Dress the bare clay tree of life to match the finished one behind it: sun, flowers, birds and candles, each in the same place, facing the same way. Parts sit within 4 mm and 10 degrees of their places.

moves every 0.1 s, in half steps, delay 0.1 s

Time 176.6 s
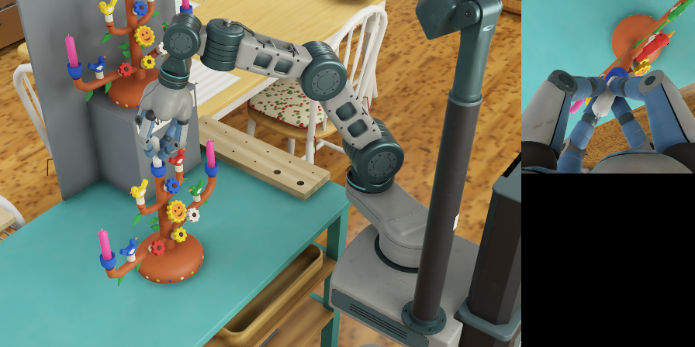C538 R441724561472596494579519442013t500484657i516500657m500516658r483500657e525689577

R502502501500500500500t500507496i489501494m500487493r511501494
Rt500502499i496500498m500495498r504500498
Rt500499500i501500500m500501500r499500500
Rt500497500i503500500m500503500r497500500
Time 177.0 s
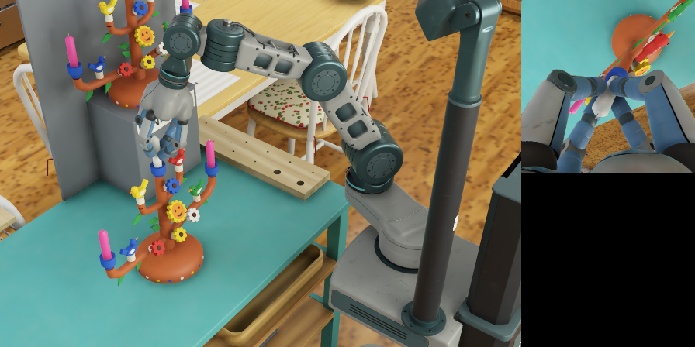C538 R442724561472596494579520442014t500483657i516500657m500517658r483500657e525689577

Rt500495500i505500500m500505500r495500500
Rt500484500i518500500m500518499r483500500
Rt500484500m500517499r484500500
Rm500513499r488500500
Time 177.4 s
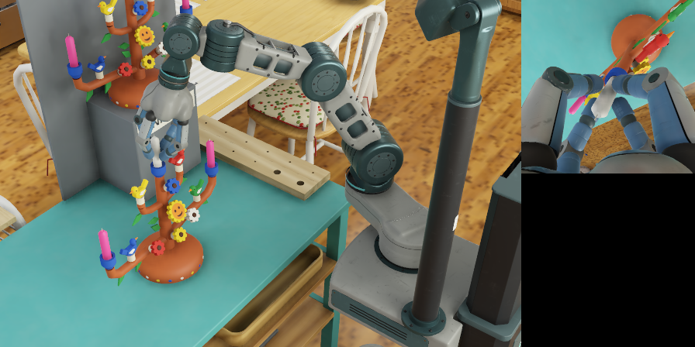C538 R442725561472596494579519442035t500473658i526500657m500527658r473500658e525689577

Rt500496500i505500500m500505500r496500500
Rr499500500
R500496500
R500484500
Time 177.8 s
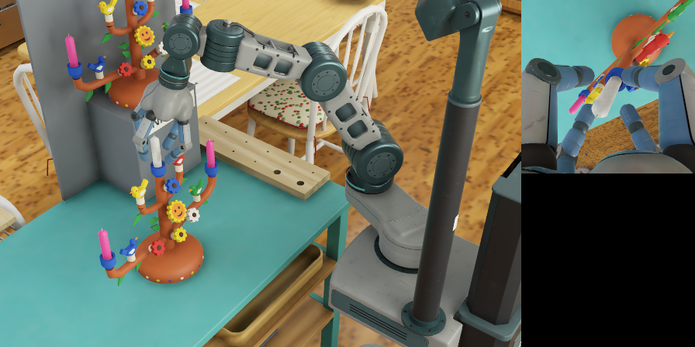C538 R442725561472596494579519442051t500465657i534500657m500535657r466500658e525689577

R500472500
R500462500
R501456498e495478489
R511450498e504478488
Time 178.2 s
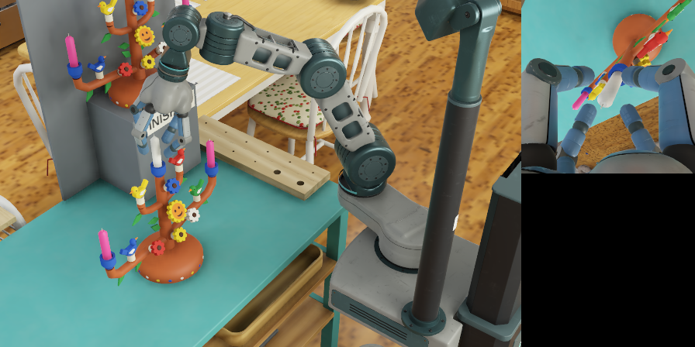C538 R442718561472596493579519442051t500465657i534500657m500535657r466500658e524685575

R526446498501500503500
R554452496
R581460495
R595476493
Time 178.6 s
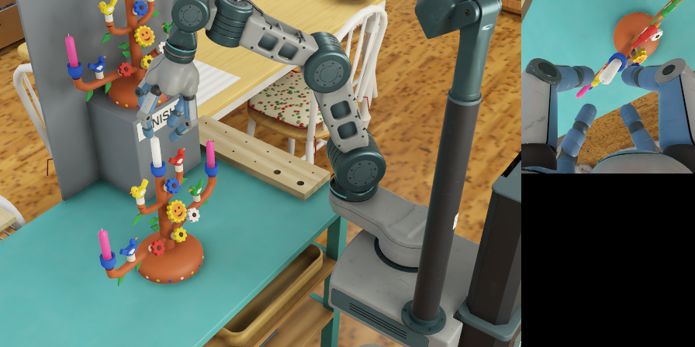C538 R450708561471595494579521442051t500465657i534500657m500535657r466500658e533680575

R592492493499500497500
R572500494
R549502495
R527502497
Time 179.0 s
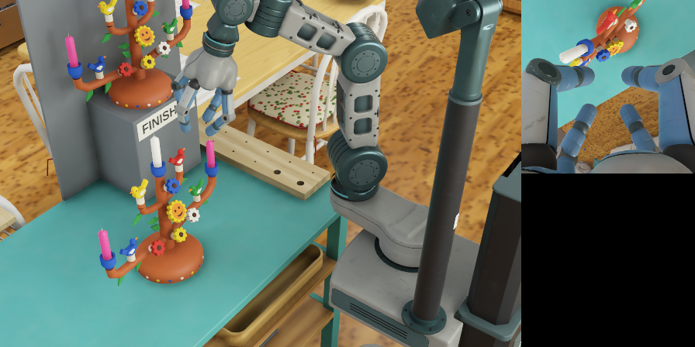C538 R467706559471595494579521442050t500465657i534500657m500535657r466500658e548678578

hold
hold
hold
hold
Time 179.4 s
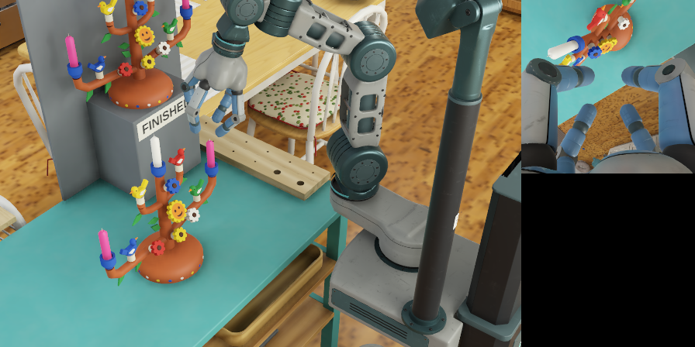C538 R469706559471596494579520442051t500465657i534500657m500535657r466500658e549678579

hold
hold
hold
hold
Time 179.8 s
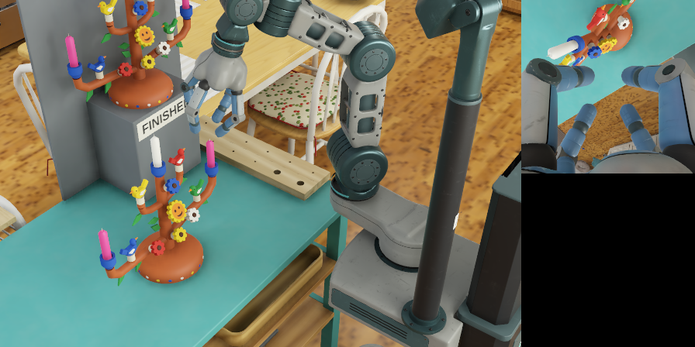C538 R469706559471596494579520442051t500465657i534500657m500535657r466500658e549678579

hold
hold
hold
hold
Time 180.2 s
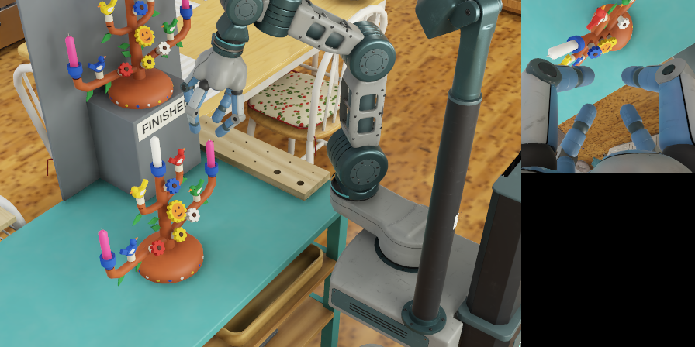C538 R469706559471596494579520442051t500465657i534500657m500535657r466500658e549678579

done
